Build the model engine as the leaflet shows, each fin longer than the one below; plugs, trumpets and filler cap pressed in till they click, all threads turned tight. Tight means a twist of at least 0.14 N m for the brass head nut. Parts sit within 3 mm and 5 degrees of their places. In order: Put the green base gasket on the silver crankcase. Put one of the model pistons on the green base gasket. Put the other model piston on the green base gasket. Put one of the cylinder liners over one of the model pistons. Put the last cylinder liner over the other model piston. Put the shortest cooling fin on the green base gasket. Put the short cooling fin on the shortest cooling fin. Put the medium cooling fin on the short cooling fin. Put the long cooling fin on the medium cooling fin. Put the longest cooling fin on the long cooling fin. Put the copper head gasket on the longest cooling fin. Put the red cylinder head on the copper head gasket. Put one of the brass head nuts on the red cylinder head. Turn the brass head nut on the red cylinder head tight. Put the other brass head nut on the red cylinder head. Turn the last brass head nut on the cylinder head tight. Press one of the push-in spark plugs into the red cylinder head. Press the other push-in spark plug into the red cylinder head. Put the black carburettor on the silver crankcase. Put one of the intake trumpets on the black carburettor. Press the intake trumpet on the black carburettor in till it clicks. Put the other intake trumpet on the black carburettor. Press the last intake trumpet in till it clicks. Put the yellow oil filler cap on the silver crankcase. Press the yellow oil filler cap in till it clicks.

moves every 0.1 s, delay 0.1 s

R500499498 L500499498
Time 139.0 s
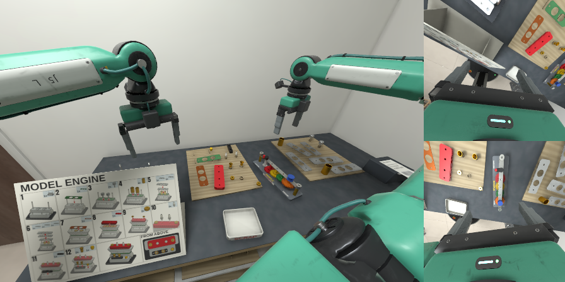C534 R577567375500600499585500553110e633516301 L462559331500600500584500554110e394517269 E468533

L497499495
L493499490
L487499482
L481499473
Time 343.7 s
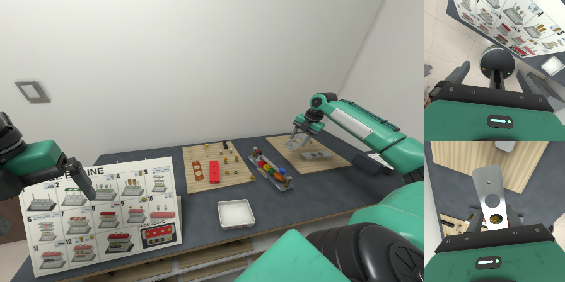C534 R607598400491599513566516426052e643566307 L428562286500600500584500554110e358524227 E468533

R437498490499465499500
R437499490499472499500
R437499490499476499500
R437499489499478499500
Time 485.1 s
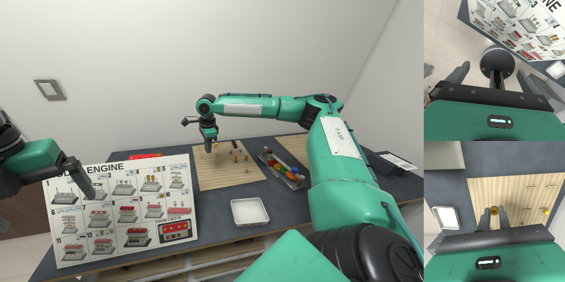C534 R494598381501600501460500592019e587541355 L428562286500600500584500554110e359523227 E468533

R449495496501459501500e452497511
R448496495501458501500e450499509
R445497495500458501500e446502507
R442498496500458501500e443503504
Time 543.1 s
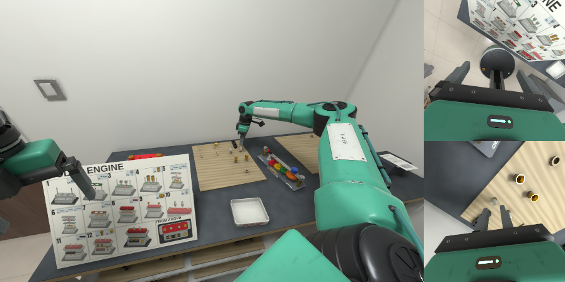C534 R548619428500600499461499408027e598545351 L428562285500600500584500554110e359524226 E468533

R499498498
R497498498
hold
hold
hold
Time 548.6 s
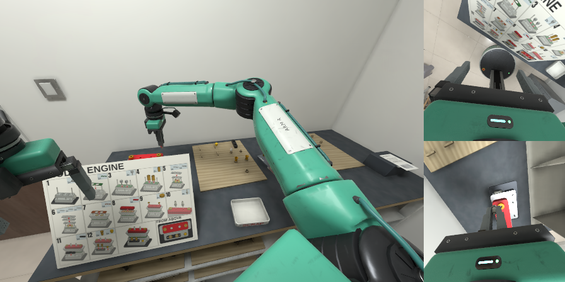C534 R441591383500600500508500400010e534530356 L429562285500600500584500554110e360523227 E468533

R473507488500496500500
R481512491
R491513495
R499511498
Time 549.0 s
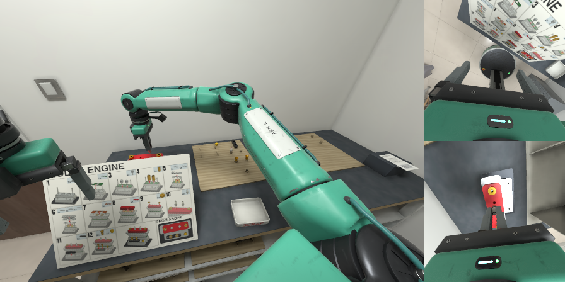C534 R430595378500600500513499401010e521533354 L429561285500600500584500554110e360523227 E468533

R501505499
hold
hold
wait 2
R502500500
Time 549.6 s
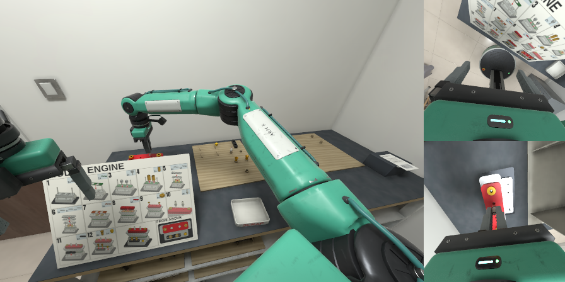C534 R430598378500600500513500401010e521534354 L429561285500600500584500554110e360523227 E468533

R503500500
hold
hold
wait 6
R501503499501500500500
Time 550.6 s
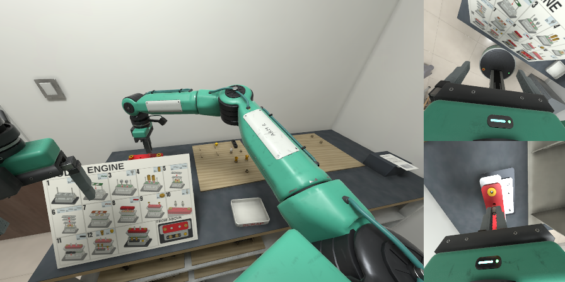C534 R430598378500600500513500401010e521534354 L429561285500600500584500554110e360523227 E468533

R501508500
R501509500501500500500
R501506500
R501503499
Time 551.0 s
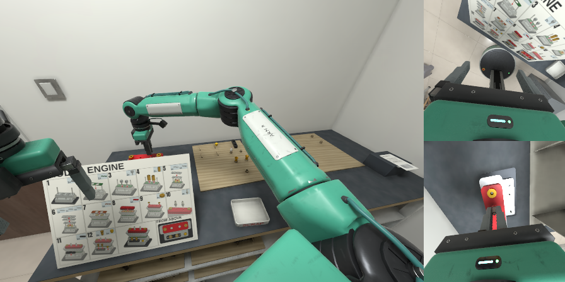C534 R430601378500600501513501401010e521536354 L429561285500600500584500554110e360523227 E468533

hold
hold
hold
R501501500
R501504500e496501499
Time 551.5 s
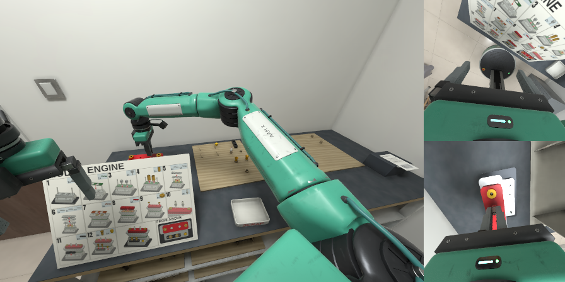C534 R430602378500600501513501401010e521536355 L429561285500600500584500554110e360523227 E468533

R501506500
R502507500
R502510500
R502512500
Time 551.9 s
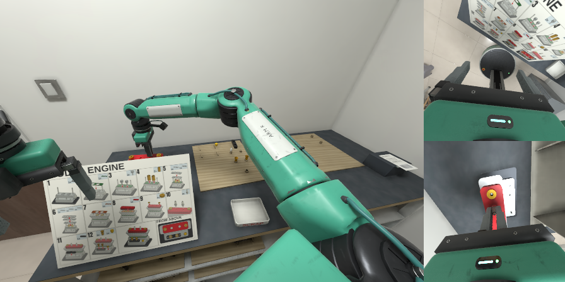C534 R430603379500600501513501401010e521536355 L429562285500600500584500554110e359523227 E468533

hold
hold
R502507500
R502504500
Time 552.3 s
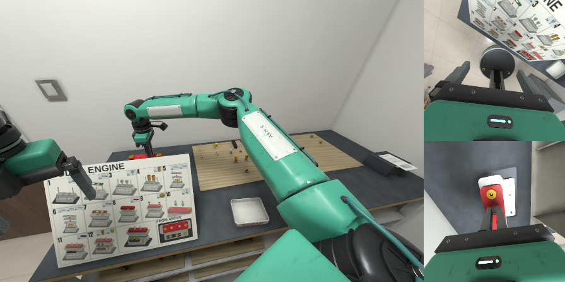C534 R430603379500600501513501401010e520536355 L428562286500600500584500554110e359524227 E468533

R502500500
R502498500
R502497500
hold
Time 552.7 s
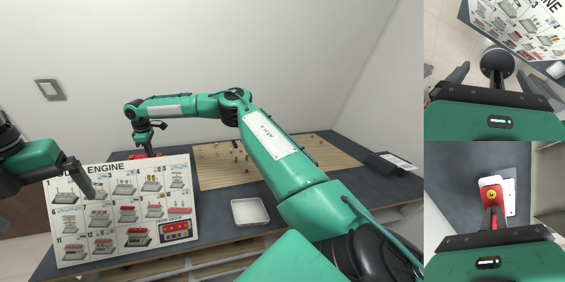C534 R430603378500600501513501401010e521536355 L429562285500600500584500554110e360523227 E468533

hold
R502498500
R502499500500500499513
hold
R501500499
hold
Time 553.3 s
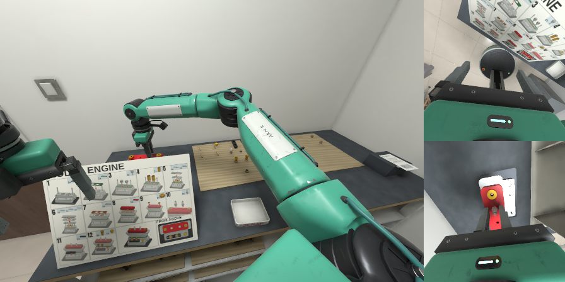C534 R430603378501600501513501401023e521536355 L429562285500600500584500554110e360523227 E468533

R501498499
R501492499
R502484499500501501504
R508476502
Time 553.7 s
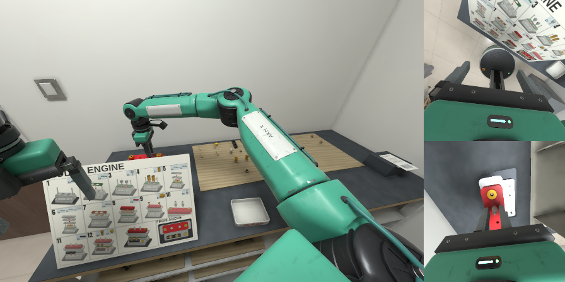C534 R430602378501600501513501401023e521536354 L429562285500600500584500554110e360523227 E468533

R518472507500501500500e513486500
R535481515500504500500e528488504
R550493521500508500500
R558499525500510500500
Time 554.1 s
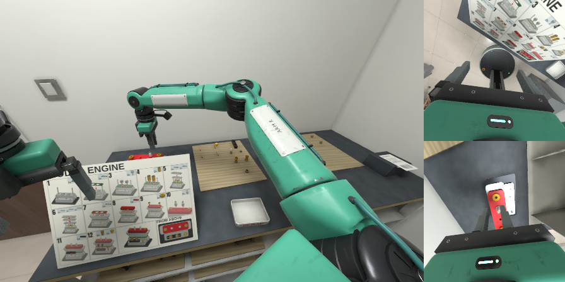C534 R439592382500600501510501400027e529530355 L429562285500600500584499554110e360523227 E468533

R559499525500509500500e548501507
R559499525500508500500e547501504
R558499524500508500500e544503502
R559501524499509500500e542505500
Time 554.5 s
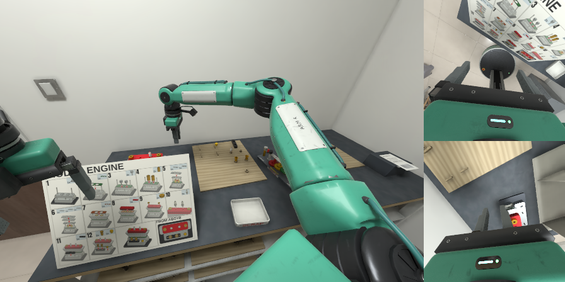C534 R464592393500600501496501400027e551530358 L429561285500600500584500554110e359523226 E468533

R558502525499510500500e540506498
R558504525500510500500e537508498
R557506524500510500500e536509496
R557509524500508500500e533510495
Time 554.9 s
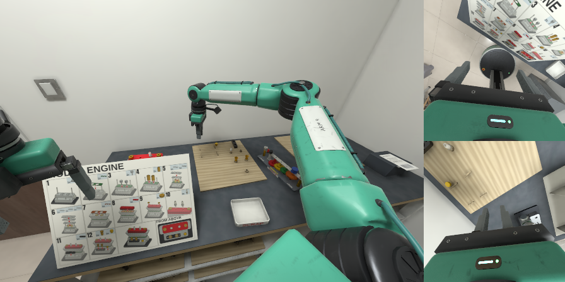C534 R490594405500600500481500402027e571532357 L428561285500600500584500554110e359523226 E468533

R556512525500507499500e529512495
R554517524500507499500e525515496
R552523522500507500500e522515496
R547526520500507500500e518514496
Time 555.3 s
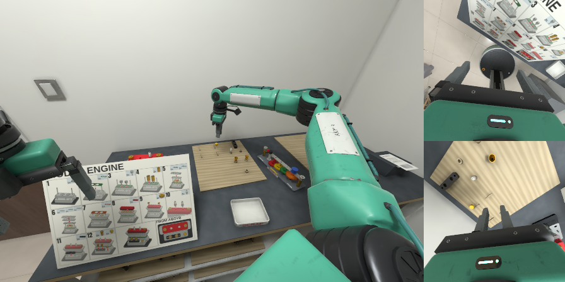C534 R514600416500600500469500405027e586538355 L428562285500600500584500554110e359523227 E468533

R539525516500506500500
R525527510501504500500
R512527504
R504520501
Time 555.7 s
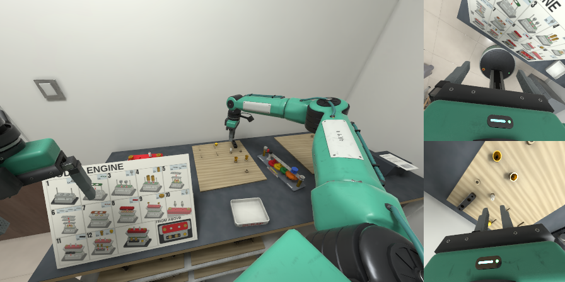C534 R531612424499600500461500408027e593544353 L428561285500600500584500554110e359523226 E468533

R500512499
R499505498
hold
hold
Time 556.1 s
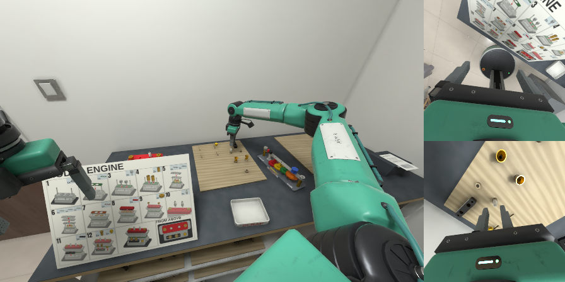C534 R532619424499600500461500408027e593546354 L428562285500600500584500554110e359523226 E468533

hold
R500499499
R499499499
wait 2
R499498498
hold
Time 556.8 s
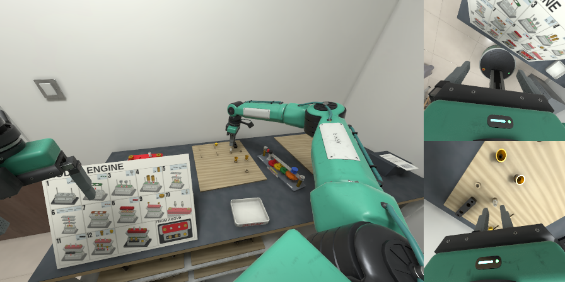C534 R532619424499600500461500408027e593547354 L428562285500600500584500554110e359523226 E468533

hold
hold
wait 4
R500505499500500499500
R499511499500500498500
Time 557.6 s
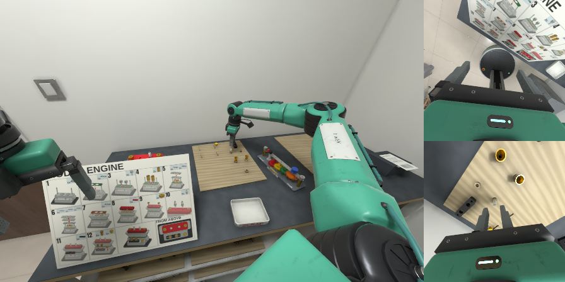C534 R532619424500600500461500408027e593546354 L428562285500600500584500554110e359523227 E468533

R499513499
R499512498e494502503
R500511498
R500510499
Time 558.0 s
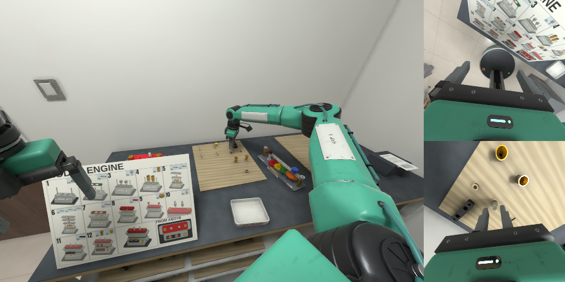C534 R532625424501600500461501408027e591548355 L428562285500600500584500554110e359523226 E468533

R500510499
R500508499
R500504499
hold
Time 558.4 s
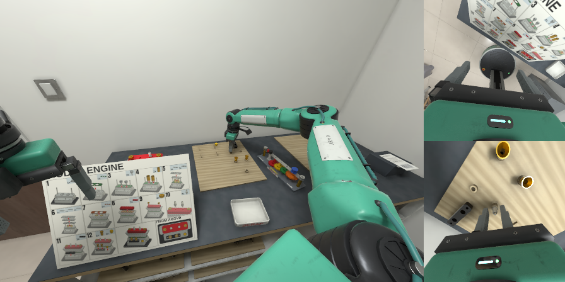C534 R532630424501600500461501408027e590550355 L428562285500600500584500554110e359523226 E468533

hold
R500498498501500499473
hold
R499498499500500500500
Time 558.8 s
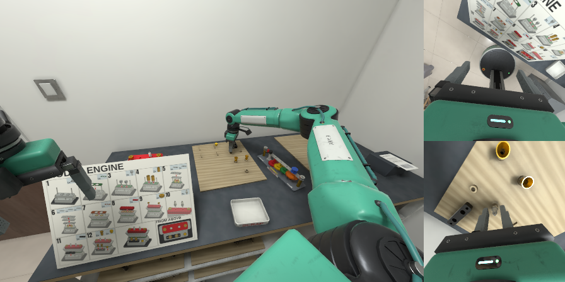C534 R532630424502600501461501408027e590550355 L428562285500600500584500554110e359523227 E468533

hold
hold
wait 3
R500493499
R500487499
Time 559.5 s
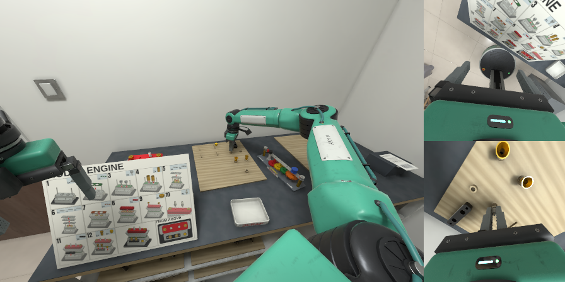C534 R532630424502600500461501408010e590550355 L428562285500600500584500554110e359523227 E468533

R500484499
R500482498
R500477498
R498469498e498489499
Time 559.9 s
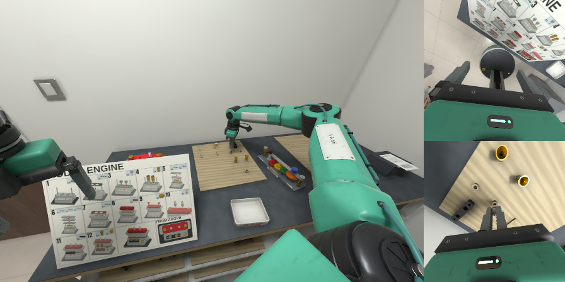C534 R532624424502600501461501408010e591548354 L428562285500600500584500554110e359523227 E468533

R491461495500499500500e494484500
R482455491500498500500e491482500
R469457486500496500500e484483503
R457463481499494500500e477483505
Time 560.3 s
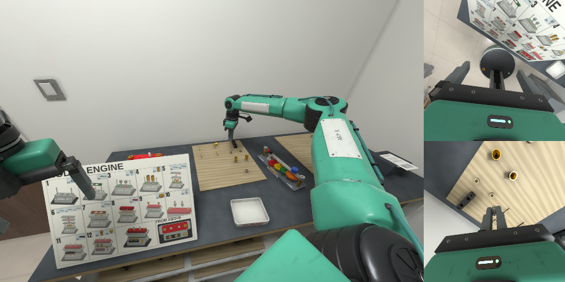C534 R528608423501600501462501407010e591541353 L428561285500600500584500554110e359523226 E468533

R452469478499493499500e472484506
R450473478500494500500e470486506
R448478477500495500500e467489506
R446482476500495500500e463489506
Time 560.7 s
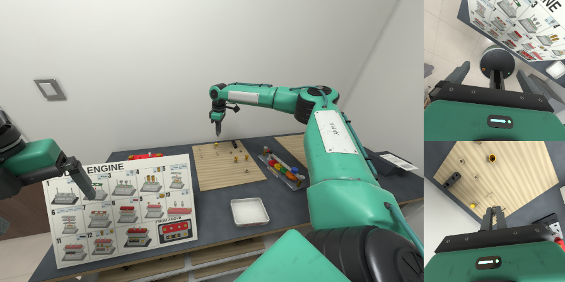C534 R508594414502600500471501404010e581534355 L428562285500600500584500554110e359523227 E468533

R445487476500493501500e461490505
R444490476500491501500e459493504
R445493476500491500500e457496503
R445495476500492500500e455497502
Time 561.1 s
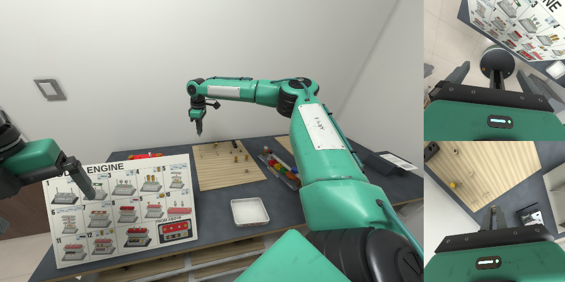C534 R483588404501600501482501402010e565529357 L428561285500600500584500554110e359523227 E468533

R445497476500492501500e454500501
R445498475500492501500e453500498
R445499476500492500500e450501495
R445499476500493500500e448503493
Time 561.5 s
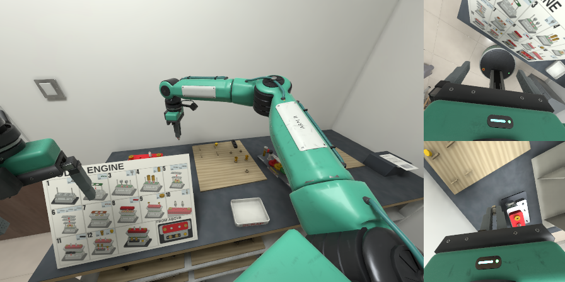C534 R459587394501600500494500400010e545528357 L429562285500600500584500554110e359523227 E468533

R446499476500493501500e449505491
R449499478500493501500e450506488
R455499480500493501500
R462501483500493500500
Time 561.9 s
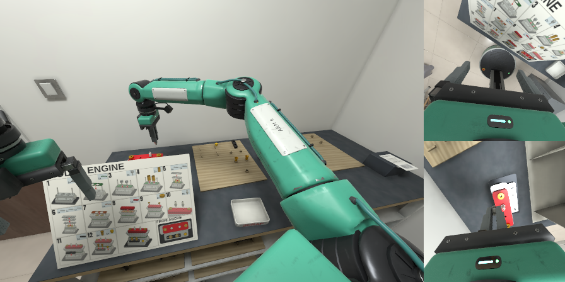C534 R437587385501600500504500400010e523529353 L429562285500600500584500554110e360523227 E468533

R470505486500495500500
R476510489
R486518493
R495522497e493512499
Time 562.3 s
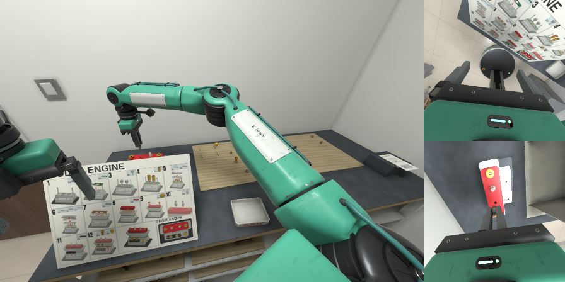C534 R420590377502600500512499401010e509533348 L429562285500600500584500554110e360523227 E468533

R501519499e497509501
R502511500e497508501
R502505500e498505500
hold
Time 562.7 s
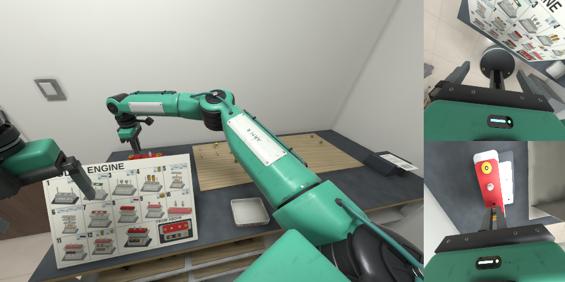C534 R418598376501600500512500401010e507537349 L429562285500600500584500554110e360523227 E468533

hold
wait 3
R502499499
hold
R502498500
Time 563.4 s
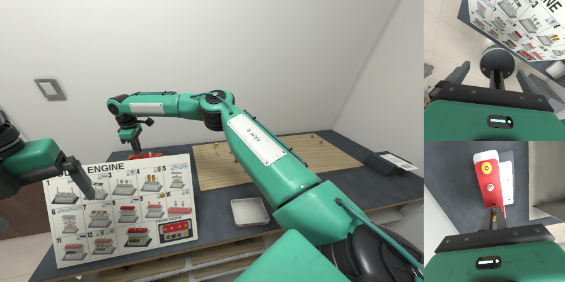C534 R418598377501600500512500401010e508536349 L429561285500600500584500554110e360523227 E468533

hold
hold
hold
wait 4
R501504499501499500500
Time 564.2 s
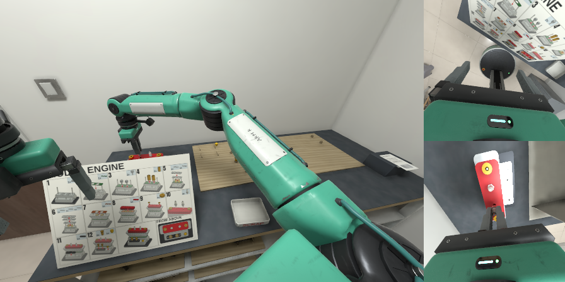C534 R419598377501600500512500401010e508536349 L429561285500600500584500554110e360523227 E468533

R501508499
R501508499501500500500
R501505499
R501502499
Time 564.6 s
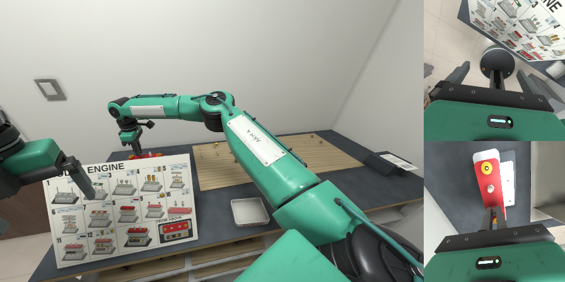C534 R418601377501600501513501401010e508537349 L429561285500600500584500554110e360523227 E468533

hold
hold
R502502499
R502505499
R501507500
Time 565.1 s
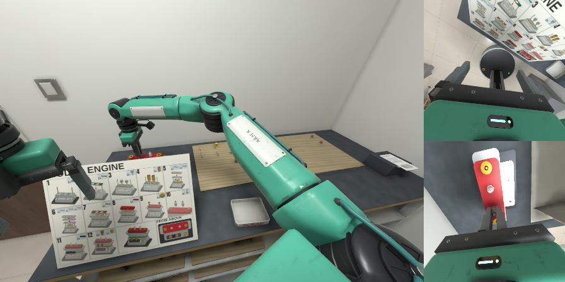C534 R419602377501600501513501401010e508538349 L429561285500600500584500554110e360523227 E468533

R501507500
R501509500
R501511500
R501512500
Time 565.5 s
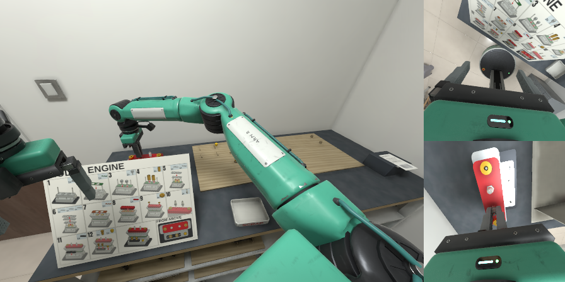C534 R418603377501600501513501401010e507539350 L428561286500600501584500554110e359523227 E468533

hold
hold
R502507500
R502504499
R502500499
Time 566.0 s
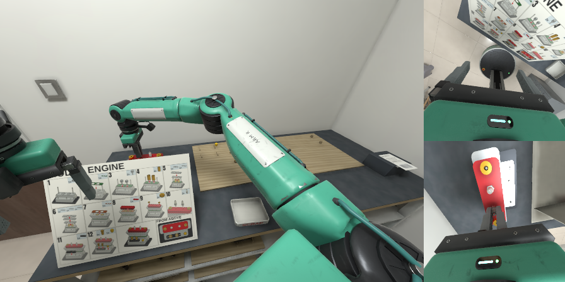C534 R418603377501600501513501401010e507539350 L428562286500600500584500554110e359524227 E468533

R502498499
R502497499
hold
hold
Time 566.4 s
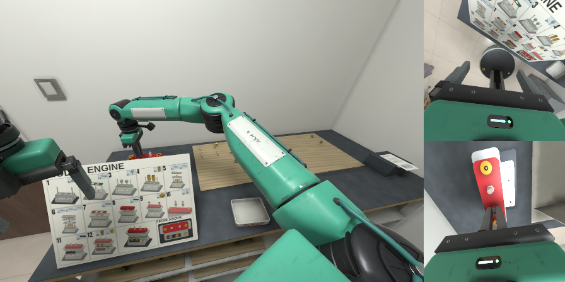C534 R419603377501600501513501401010e508539350 L429561285500600500584500554110e360523227 E468533

R501498499
R501499499500500500513
hold
hold
R501500500
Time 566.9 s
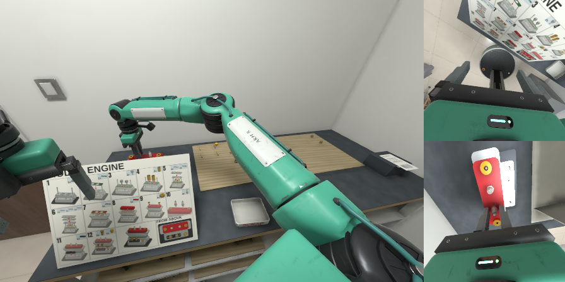C534 R418603377501600501513501401023e508539350 L429561285500600500584500554110e360523227 E468533

R502499500
R502493499
R502484499
R507475502e502488498
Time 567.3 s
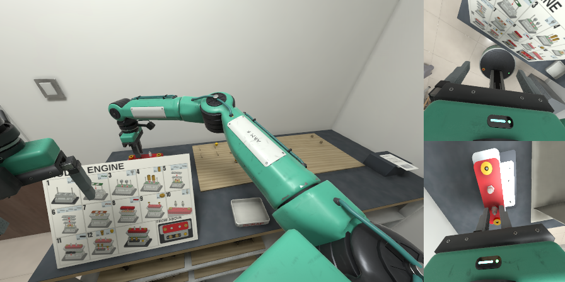C534 R419601377501600501513501401023e508539350 L429561285500600500584500554110e360523226 E468533

R515472507500500501540e510485501
R531481516500500502540e527490510
R546493525500500502540e543496516
R554498530499500503540e549499517
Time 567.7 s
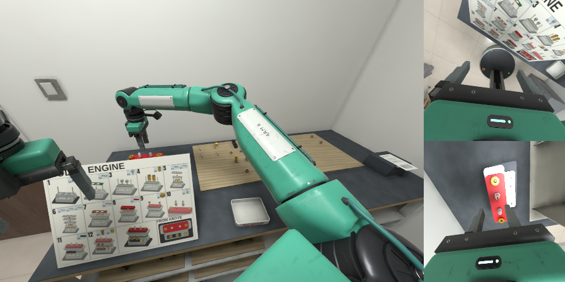C534 R428592382500600501513501401059e516533352 L429561285500600500584499554110e360523227 E468533

R555499531499500503536
R554499530499499503500
R554499529499499503500
R554499529500500503500e541505507
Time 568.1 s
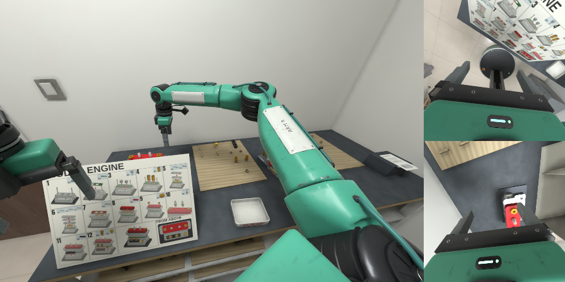C534 R452592396495600500514501401102e538533358 L429561285500600500584500554110e359523226 E468533

R553499529500500502500e539504503
R553499529500500502500e535506502
R553500530499500503500e535508500
R553500530499499503500e532509499
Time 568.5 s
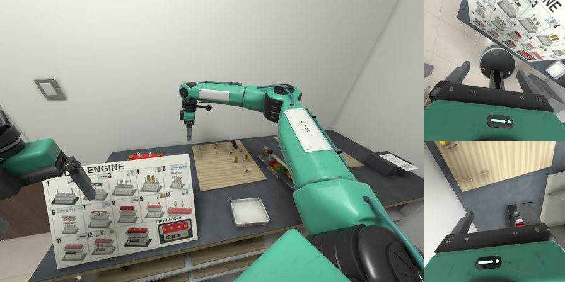C534 R475592409491600499514501401102e558535360 L428562285500600500584500554110e359523227 E468533

R553501529500499503500e529510499
R552502529500500503500e526511498
R553503529500500503500e523511498
R552507529500500503500e518510498
